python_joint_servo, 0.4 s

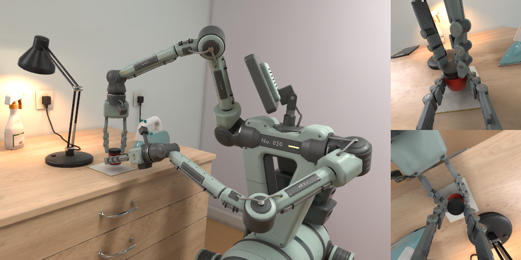R joints 151 -4 121 106 30 64 59, 381 -496 883, 0 0 -100, 79 -61 0, 40. L joints 63 -22 -74 79 -129 38 7, 381 -492 840, 5 -94 -33, -100 -5 0, 47. Torso joints 200. Camera 1156 416 1197, -79 -58 -19, -60 80 8
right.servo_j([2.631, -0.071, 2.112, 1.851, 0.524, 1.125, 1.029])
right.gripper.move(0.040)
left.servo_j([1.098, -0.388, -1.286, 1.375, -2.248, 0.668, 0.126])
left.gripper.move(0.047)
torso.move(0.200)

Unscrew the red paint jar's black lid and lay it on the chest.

right.servo_j([2.646, -0.065, 2.124, 1.853, 0.507, 1.115, 0.149])
right.gripper.move(0.031)
left.servo_j([1.099, -0.387, -1.286, 1.375, -2.246, 0.668, 0.124])
left.gripper.move(0.038)
